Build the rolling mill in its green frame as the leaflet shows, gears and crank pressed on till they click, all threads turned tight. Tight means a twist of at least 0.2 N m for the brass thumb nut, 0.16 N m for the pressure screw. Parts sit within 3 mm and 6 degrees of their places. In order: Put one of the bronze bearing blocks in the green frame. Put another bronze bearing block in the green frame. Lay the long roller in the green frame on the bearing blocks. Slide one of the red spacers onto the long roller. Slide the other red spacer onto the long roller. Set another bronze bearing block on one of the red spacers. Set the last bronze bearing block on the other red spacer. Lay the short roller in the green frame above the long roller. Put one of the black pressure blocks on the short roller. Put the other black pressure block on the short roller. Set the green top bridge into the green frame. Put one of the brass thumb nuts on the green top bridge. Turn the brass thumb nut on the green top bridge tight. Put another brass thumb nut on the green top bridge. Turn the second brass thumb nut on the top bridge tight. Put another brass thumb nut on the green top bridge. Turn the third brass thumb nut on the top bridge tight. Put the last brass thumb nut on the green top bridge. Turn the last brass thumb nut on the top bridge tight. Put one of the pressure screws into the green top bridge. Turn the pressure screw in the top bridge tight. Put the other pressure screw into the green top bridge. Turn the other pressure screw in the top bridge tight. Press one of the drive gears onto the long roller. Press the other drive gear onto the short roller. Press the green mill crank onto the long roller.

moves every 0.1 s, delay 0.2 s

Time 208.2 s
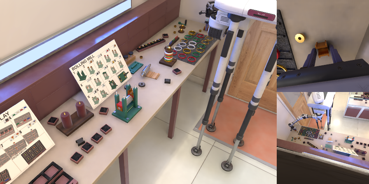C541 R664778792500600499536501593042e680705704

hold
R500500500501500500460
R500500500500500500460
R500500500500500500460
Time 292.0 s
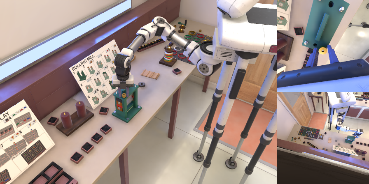C541 R478732502500600500600500500030e527664578

R500500500500451500500
R500500500500439500500
R500500500500439500500
R500500500499439500500
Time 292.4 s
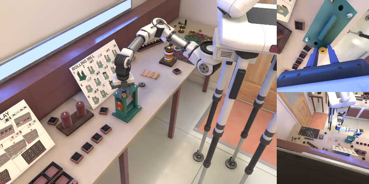C541 R478732502501600500595500532030e527668579

R500500500499439500500
R500500500500439501500e497515502
R500500500500438501500
R500500500500438500500
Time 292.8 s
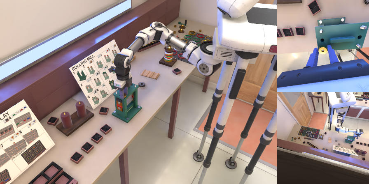C541 R478732502501600499546500589030e525674580

R500500500499439500500
R500500500499439500500
R500501500500439501500
R500500500500439501500e498513501
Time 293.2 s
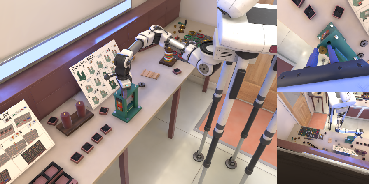C541 R478732502501600500452501588030e524679580

R501500500500439500500
R500501500500438500500
R500500499500438500500
R500500499500439500500
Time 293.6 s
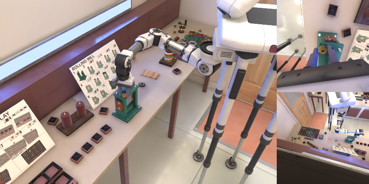C541 R478732502500600499405500530030e523684580

R500500500500439500500
R500501501499439500500
R500500500499439500500
R500500500500439500500e500499500
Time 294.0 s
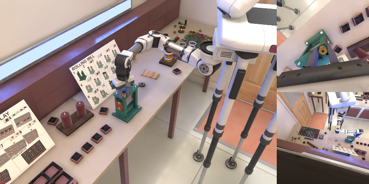C541 R478732502500600500416500447030e523687580

R500500500500438500500e501492500
R500500500500438500500
R499500500500443501491
R500500500500463500500
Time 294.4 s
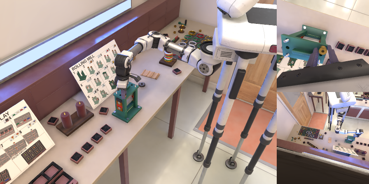C541 R478732502501600500498500400030e523687580

R500500500500485500500
hold
R500500500500504500500
R500500500500524500500
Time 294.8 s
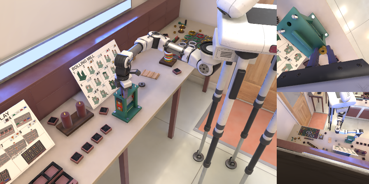C541 R478732502501600500550499414024e522688580

R500500500500547500496
R500500500500559500500
R500500500500561500500
R500500500500561500500
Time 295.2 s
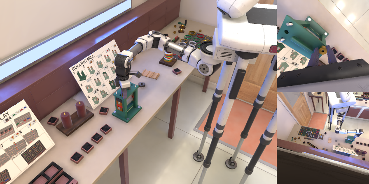C541 R478732502500600500520500402024e523687580

R500500500500562500500
R500500500500562499500
R500500500500561499500
R500500500501561499500
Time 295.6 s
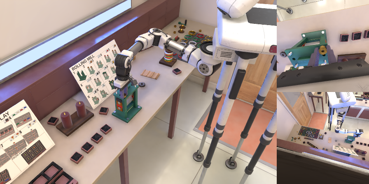C541 R478732502500600499438500422024e524683580

R500500500501561500500e501492499
R500499500501561500500
R500499500500562500500
R500499500500562500500
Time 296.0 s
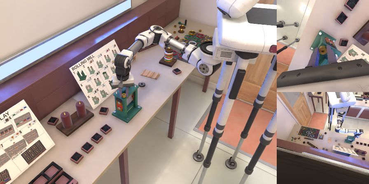C541 R478732502501600500400501497024e524679580

R500499500500561500500
R500499500500561500500
R500499500500561499500
R501499500500562499500
